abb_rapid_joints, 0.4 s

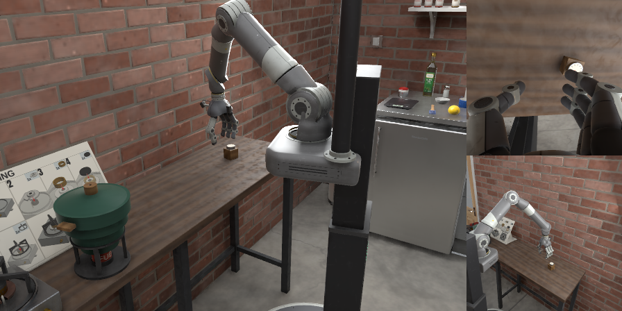R joints 14 44 -31 99 13 51 39, 507 -351 139, -2 -4 -100, -32 -95 5, 73, tips 0 -49 176, 30 47 178, 0 47 178, -30 48 178. Torso joints 905. Camera -157 1295 762, 32 -87 -37, -94 -34 -2
MoveAbsJ [13.8,43.7,-30.7,99.1,12.7,51.4,38.9], vmax, fine, tool0;
g_MoveTo 73.0;
Set_thumb [0.0,-49.2,175.6];
Set_index [30.3,47.0,178.0];
Set_middle [0.0,47.1,178.2];
Set_ring [-30.3,47.5,177.8];
Set_torso [904.5];

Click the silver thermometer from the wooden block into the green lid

MoveAbsJ [24.6,50.8,-27.5,89.3,12.8,52.7,29.0], vmax, fine, tool0;
g_MoveTo 73.2;
Set_thumb [0.0,-49.6,175.7];
Set_index [30.3,47.3,178.1];
Set_ring [-30.3,47.9,177.8];
